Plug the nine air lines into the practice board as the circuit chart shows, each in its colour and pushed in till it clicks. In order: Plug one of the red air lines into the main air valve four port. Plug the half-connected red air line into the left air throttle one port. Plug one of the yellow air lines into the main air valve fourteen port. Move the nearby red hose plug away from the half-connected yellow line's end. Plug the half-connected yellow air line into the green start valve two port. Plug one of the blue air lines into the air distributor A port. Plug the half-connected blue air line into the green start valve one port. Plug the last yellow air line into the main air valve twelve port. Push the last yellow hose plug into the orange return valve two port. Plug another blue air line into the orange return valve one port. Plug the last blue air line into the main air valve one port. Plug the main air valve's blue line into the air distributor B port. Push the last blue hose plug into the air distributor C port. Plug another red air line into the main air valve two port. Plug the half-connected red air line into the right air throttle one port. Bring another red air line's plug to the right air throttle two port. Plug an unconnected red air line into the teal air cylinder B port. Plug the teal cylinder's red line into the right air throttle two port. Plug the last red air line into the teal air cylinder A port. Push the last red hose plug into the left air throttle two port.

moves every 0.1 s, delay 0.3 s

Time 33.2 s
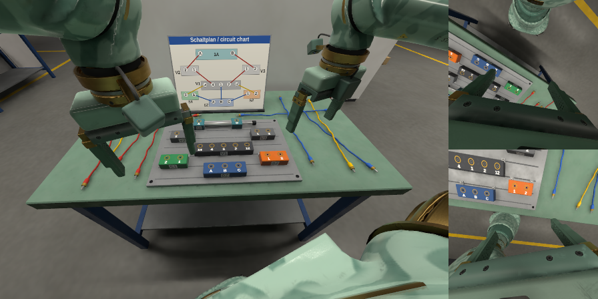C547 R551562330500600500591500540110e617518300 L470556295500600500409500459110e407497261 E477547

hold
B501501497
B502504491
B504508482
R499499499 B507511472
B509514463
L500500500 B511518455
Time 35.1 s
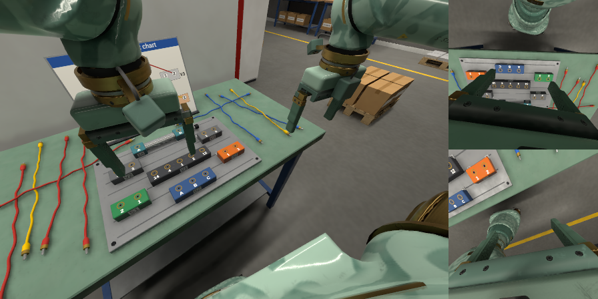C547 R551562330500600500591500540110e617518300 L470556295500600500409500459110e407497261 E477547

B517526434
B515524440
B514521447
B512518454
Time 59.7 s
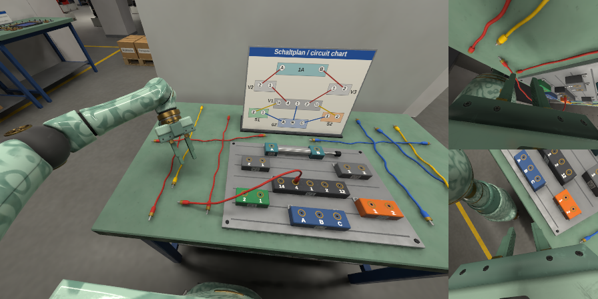C547 R608581259462591518543500590034e622554180 L470602332534577446584501554032e407557305 E506547

hold
L500497497504497502500
L500494495507494505500
L499492493510492507500
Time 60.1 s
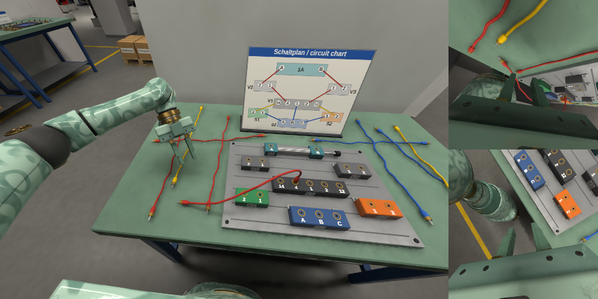C547 R608581259462591518543500590034e622554180 L470602332534577446584501554032e407557305 E506547

L499491493511491509500
L500491492511491510500
L500492491511490510500
L499494490511490510500
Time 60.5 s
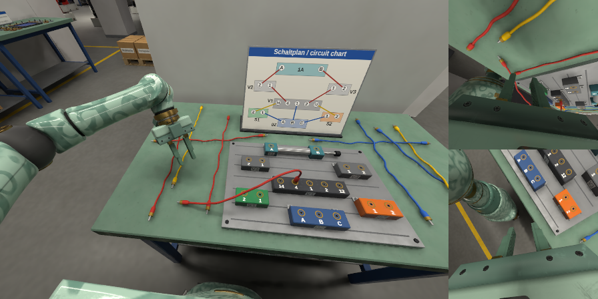C547 R608581259462591518543500590034e622554180 L470599329531587461577501563032e400555302 E506547

L499494490511491511500
L499495489510491512500
L499496489509490512500
L499498488509490512500
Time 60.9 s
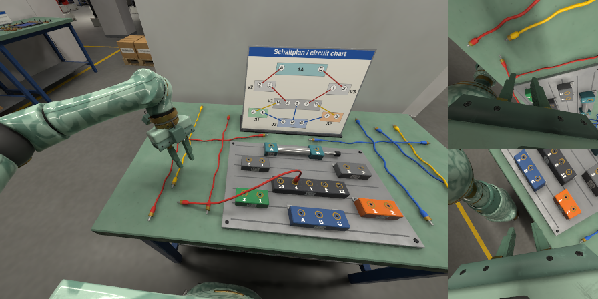C547 R608581259462591518543500590034e623554180 L470596325521596481567500574032e396550300 E506547

L499499487509491513500
L499500487508490513500
L499501487508490513500
L498503487507490514500
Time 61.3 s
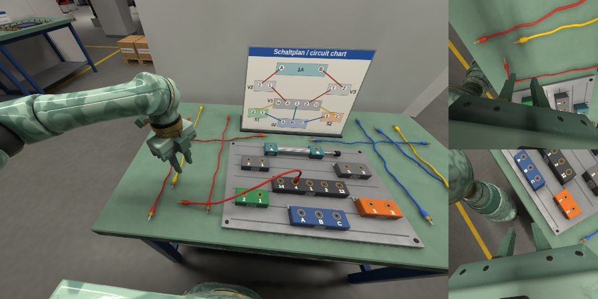C547 R608581259462591518543500590034e623554180 L469595320503600498555500584032e398543302 E506547

L498503487507490514500
L498504487506490514500
L498506487505490514500
L498509488505490515500
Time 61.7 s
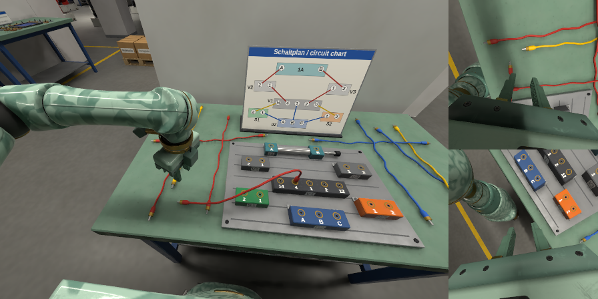C547 R608581259462591518543500590034e622554180 L469596314482598508541500591032e407535307 E506547

L498512489505490515500
L498520490504491514500
L498527490503493512500e532512507
L498528493502495507500
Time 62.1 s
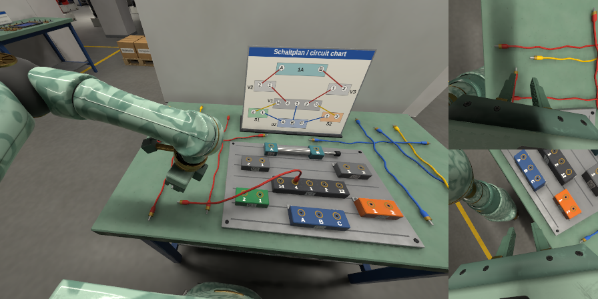C547 R608581259462591518543500590034e622554180 L468600309459591511527500596032e422528312 E506547

L499524497
L500514499
L500504500
hold
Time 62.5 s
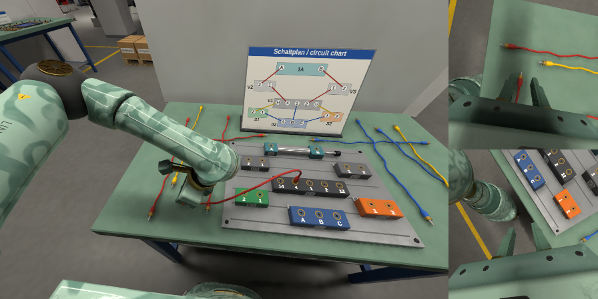C547 R608581259462591518543500590034e622554180 L467612306448585510519500598032e432534314 E506547

hold
L500500499
L500502499
L501504499
L501505500500500501500
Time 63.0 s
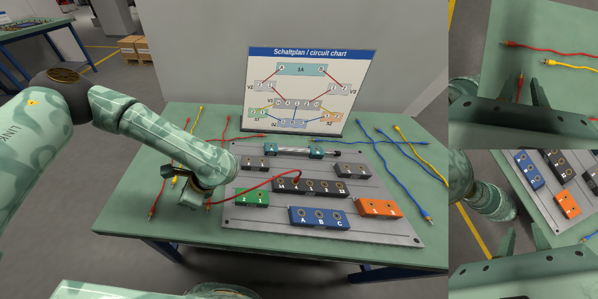C547 R608581259462591518543500590034e622554180 L467613306448585511519500598032e432535314 E506547

L501504500
L500504499
L500505499
L501505499500499500500
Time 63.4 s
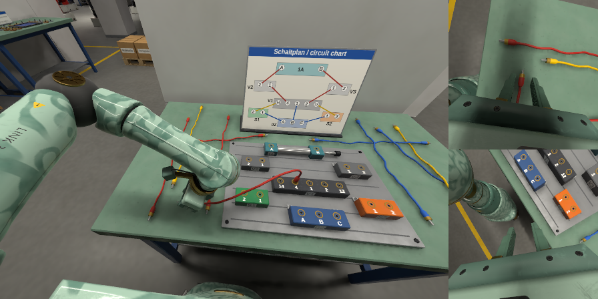C547 R608581259462591518543500590034e622554180 L468615306448584510519500598032e433537314 E506547

L501505499
L500504500
L500504500
L500505500
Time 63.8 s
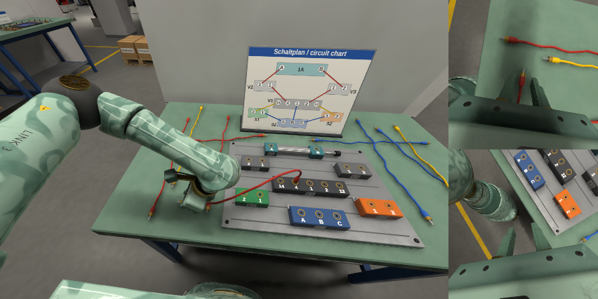C547 R608581259462591518543500590034e622554180 L468617305447584510519500598032e434539314 E506547

L500505499
L500505499
L500505500
L500504500
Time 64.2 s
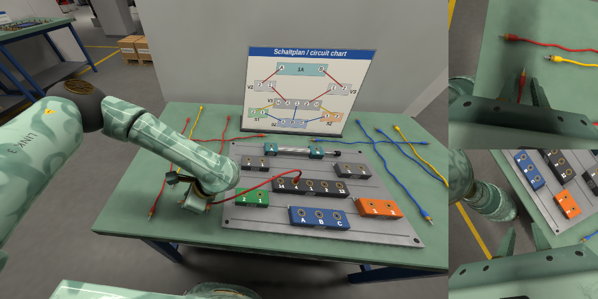C547 R608581259462591518543500590034e622554180 L468620305447584510519500598032e434540314 E506547

L500504500
L500505500
L500505500
L499505499
